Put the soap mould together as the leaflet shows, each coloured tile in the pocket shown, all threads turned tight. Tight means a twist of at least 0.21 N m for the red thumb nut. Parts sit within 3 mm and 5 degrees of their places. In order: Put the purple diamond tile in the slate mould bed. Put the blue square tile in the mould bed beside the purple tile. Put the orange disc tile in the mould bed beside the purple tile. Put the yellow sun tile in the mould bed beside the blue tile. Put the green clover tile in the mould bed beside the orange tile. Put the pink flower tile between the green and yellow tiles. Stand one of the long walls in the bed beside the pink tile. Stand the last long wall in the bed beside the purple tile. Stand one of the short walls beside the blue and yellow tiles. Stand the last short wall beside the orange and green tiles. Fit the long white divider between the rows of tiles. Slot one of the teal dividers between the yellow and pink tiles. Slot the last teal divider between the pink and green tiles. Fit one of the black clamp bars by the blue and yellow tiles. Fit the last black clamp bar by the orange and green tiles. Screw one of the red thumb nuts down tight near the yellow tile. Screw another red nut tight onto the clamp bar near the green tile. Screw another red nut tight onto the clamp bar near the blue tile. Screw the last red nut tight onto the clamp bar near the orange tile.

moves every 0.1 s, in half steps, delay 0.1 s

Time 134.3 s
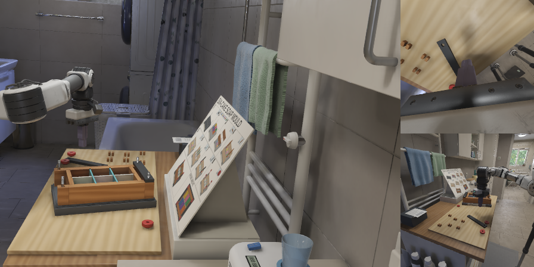C515 R406617620502600500455501411000e393564530

R496522544500488500500
R496530541500490500500
R499532535500492500500
R498544537501492501500
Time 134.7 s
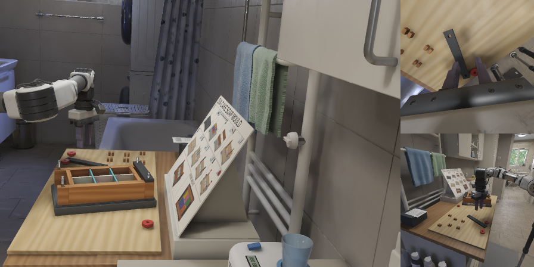C515 R406620628502600500462501408040e398565537

R496558538501490501500
R497558528500492500500
R499544516
R500524506
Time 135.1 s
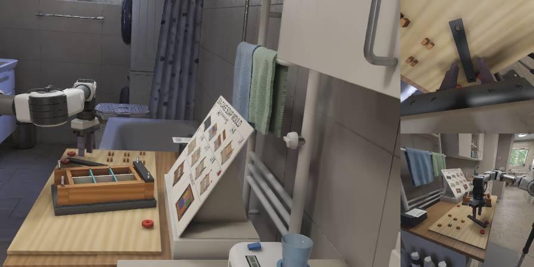C515 R405631635501600500467500406040e403570544

hold
hold
hold
R500508500
R500518500
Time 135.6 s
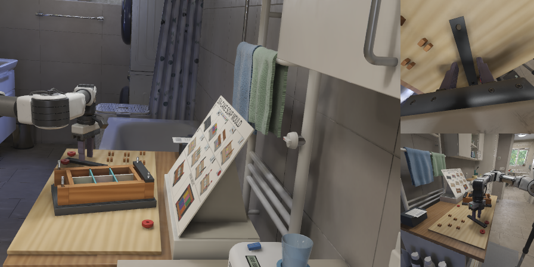C515 R405634635501600500467501405040e404571544

R500524500
R500522500
hold
R500504500
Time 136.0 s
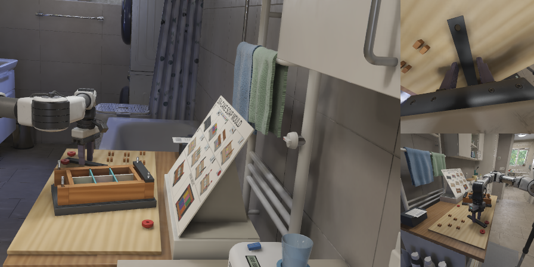C515 R405638635501600500467501405040e404573544

hold
R500500500500500500460
hold
hold
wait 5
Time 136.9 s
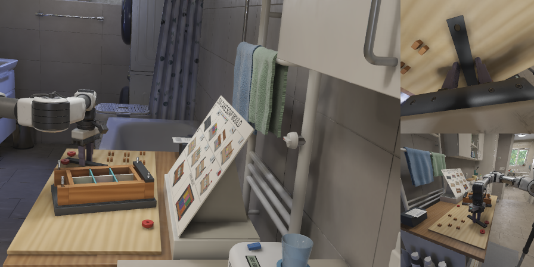C515 R405638635501600500467501405027e404573544

hold
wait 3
R500484500
R500468497
R500458492500502500500
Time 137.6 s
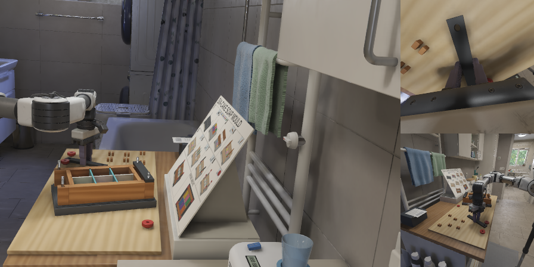C515 R405637635501600500467501405025e404573544

R501456484500504500500
R502458469500508500500
R502460452500514500500
R502460432501520501500
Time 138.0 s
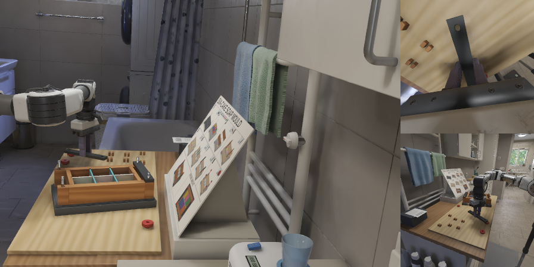C515 R406628632501600500465501406025e401568541

R502460418500524500500
R505462407499526501500e431492419
R505464401499528501500
R504466398499530501500
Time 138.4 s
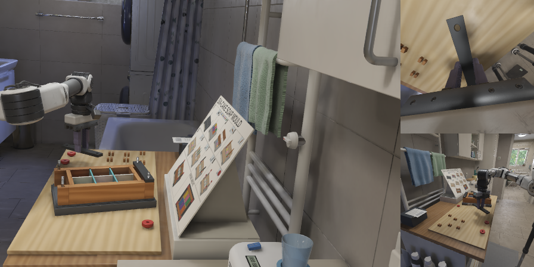C515 R406620616501600501450501414025e389565526

R504468395500532500500
R504468395500532500500
R504470395499530501500
R504472395499530501500
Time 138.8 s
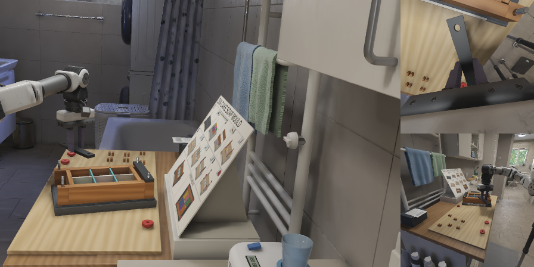C515 R407613594501600501432502427025e370564510

R504474395499530501500
R506476397499530499500
R506480400499530499500e411472477
R505488407500528500500e419468485
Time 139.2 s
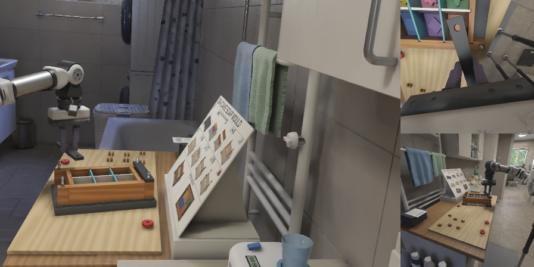C515 R408607572501600500418501443025e351564502

R503496417500524500500e436484491
R503506433500520500500e455502492
R504514450500516500500
R502522469
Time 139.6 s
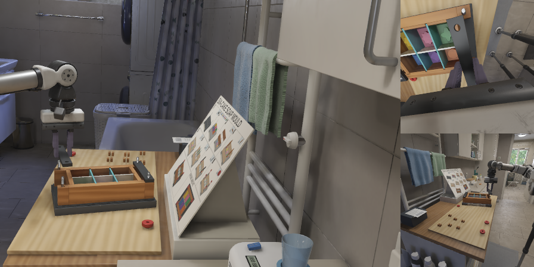C515 R409606554501600501409501459025e337561499

R501524482499504499500
R500516492
R500506497499502501500
hold
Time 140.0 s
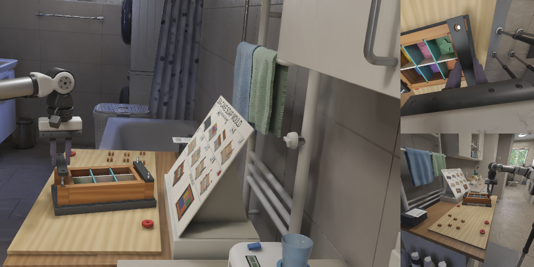C515 R409611549502600500407501463025e334563498

R500498500500500500500
R500500500
R499504501
R499508501
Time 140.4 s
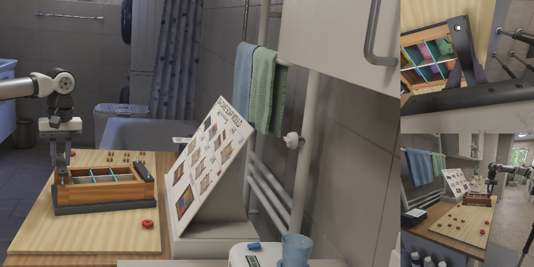C515 R409611549501600500407501463025e334563498

R499510501499502501500
R500510500
R500514500500500500500
R500522500
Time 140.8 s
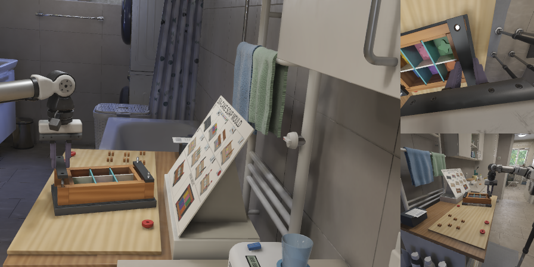C515 R409613550501600499407500464025e334564498

R500526500
R500526500
R500520500
R500512500
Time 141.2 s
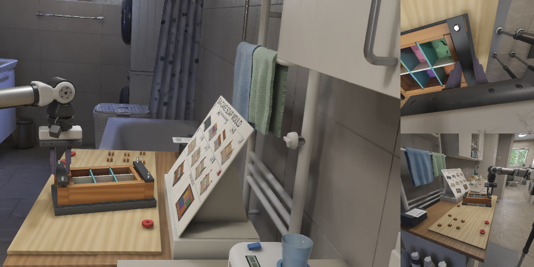C515 R409618550501600500407501464025e334566498

hold
hold
R500500500500500500510
R500500500500500500509
hold
